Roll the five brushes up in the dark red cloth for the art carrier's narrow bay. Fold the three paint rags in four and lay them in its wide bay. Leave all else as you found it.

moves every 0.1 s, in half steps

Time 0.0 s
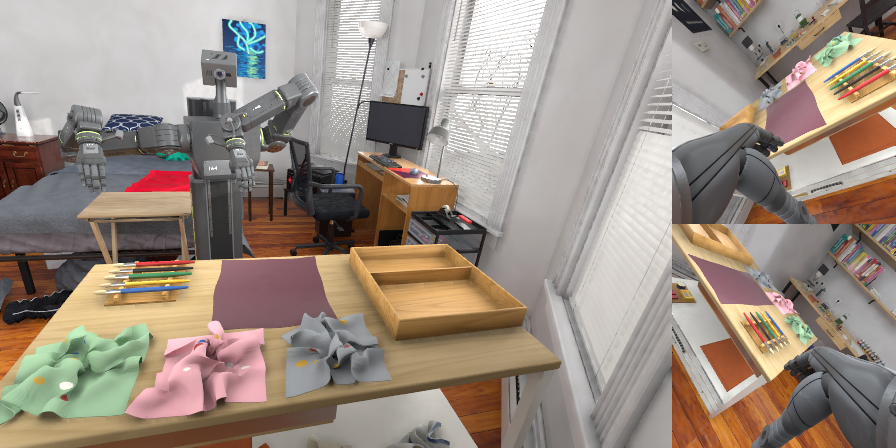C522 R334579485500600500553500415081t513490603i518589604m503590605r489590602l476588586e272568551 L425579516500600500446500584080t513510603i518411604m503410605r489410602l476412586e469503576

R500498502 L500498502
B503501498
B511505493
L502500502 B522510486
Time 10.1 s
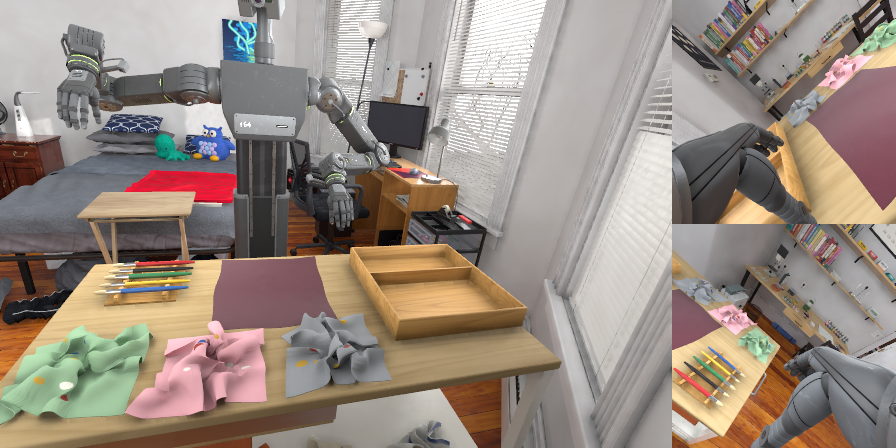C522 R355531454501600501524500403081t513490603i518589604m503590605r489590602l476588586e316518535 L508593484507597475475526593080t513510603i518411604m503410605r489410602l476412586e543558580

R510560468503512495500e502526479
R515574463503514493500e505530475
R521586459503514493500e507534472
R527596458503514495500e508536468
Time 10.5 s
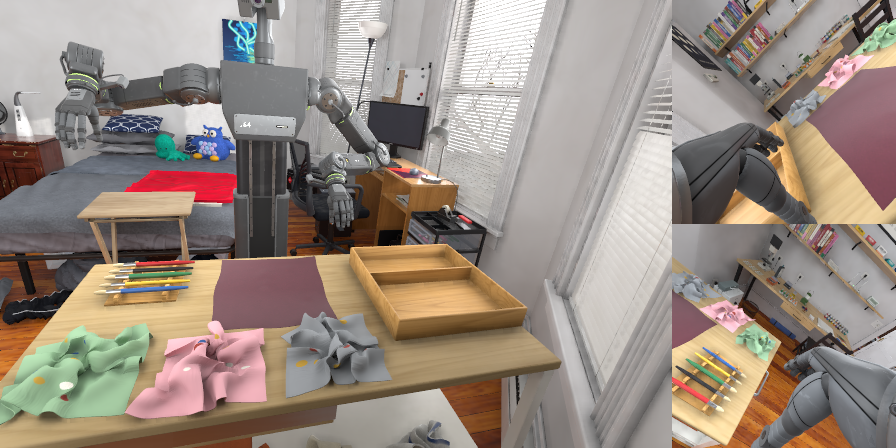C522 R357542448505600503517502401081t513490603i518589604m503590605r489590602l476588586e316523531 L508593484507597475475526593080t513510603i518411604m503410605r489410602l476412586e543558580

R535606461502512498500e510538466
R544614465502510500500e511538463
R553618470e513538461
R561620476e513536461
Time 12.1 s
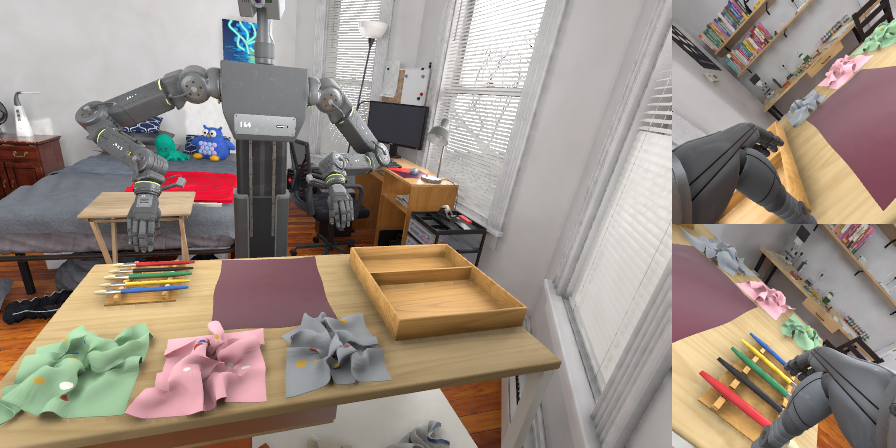C522 R389601447500600500525500403081t513490603i518589604m503590605r489590602l476588586e323537511 L508593484507597475475526593080t513510603i518411604m503410605r489410602l476412586e543558580

R503504506
hold
R500500502
hold
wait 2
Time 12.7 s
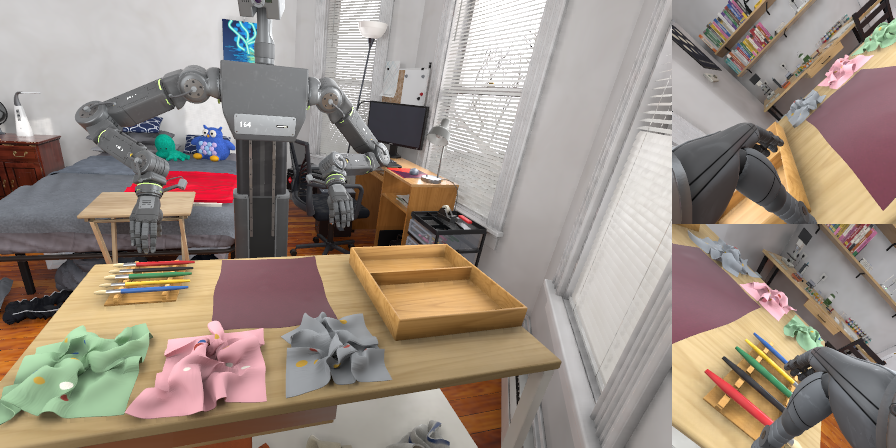C522 R389602447500600500526500403081t513490603i518589604m503590605r489590602l476588586e323537511 L508593484507597475475526593080t513510603i518411604m503410605r489410602l476412586e543558580

hold
R501498504
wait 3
R500498502
Rr500499500
Ri501500500m501500500r500483501l501493503
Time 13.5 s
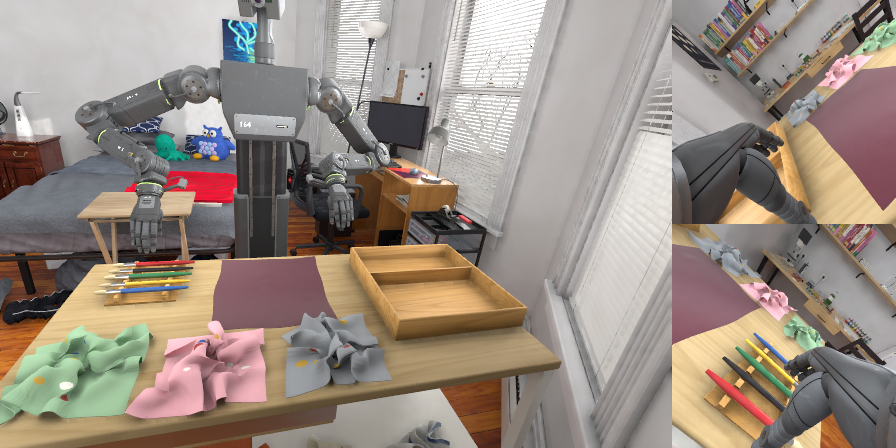C522 R389602447500600500526500403081t513490603i518589604m503590605r489589602l476588586e323537511 L508593484507597475475526593080t513510603i518411604m503410605r489410602l476412586e543558580

Ri502500500r501456489l503469505
Rm502500500r502447464l506449488
Rr502465456l505455464
Rr501488466l505478461
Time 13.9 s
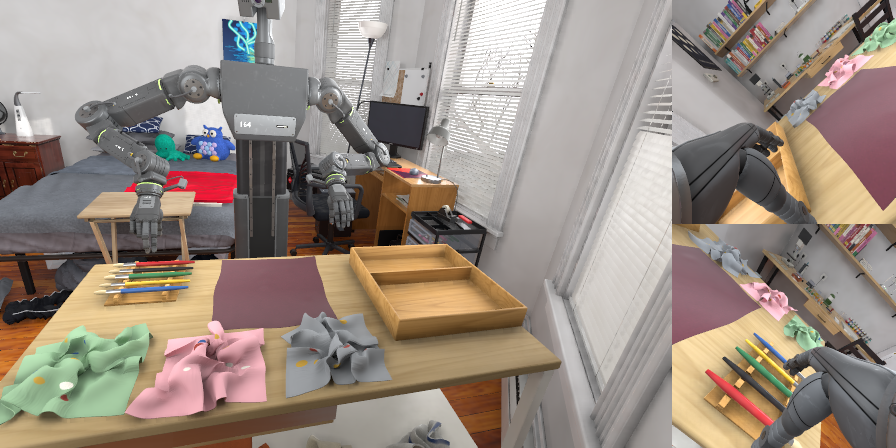C522 R389602447500600500526500403081t513490603i520589604m505590605r491534564l483533565e323537511 L508593484507597475475526593080t513510603i518411604m503410605r489410602l476412586e543558580

hold
Rr500500496
Rt500502501i500495501m500497500r500500498l500500497
Rt500508501i500489501m500492500r500500499l500500499
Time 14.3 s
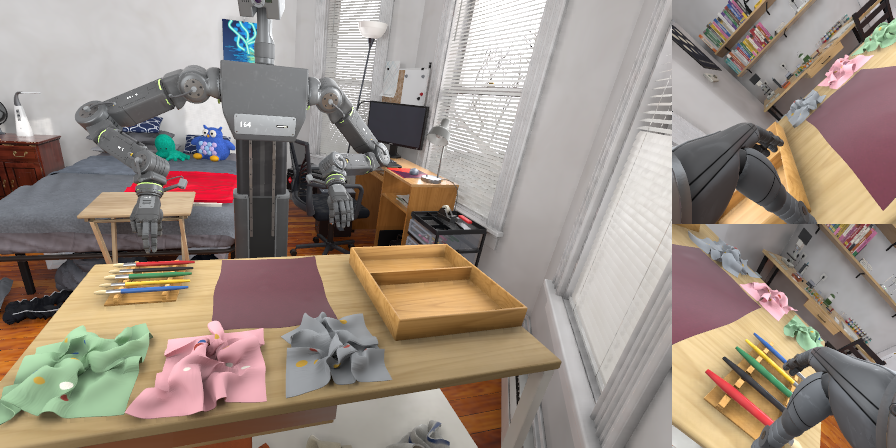C522 R389602447500600500526500403081t513491604i520586605m505588605r491534556l482533550e323537511 L508593484507597475475526593080t513510603i518411604m503410605r489410602l476412586e543558580

R500500502t500511501i500486501m500488500
Rt500512501i500488500m500488500
Rt500512500i500489500m500488500
Rt500512500i500489500m500488500
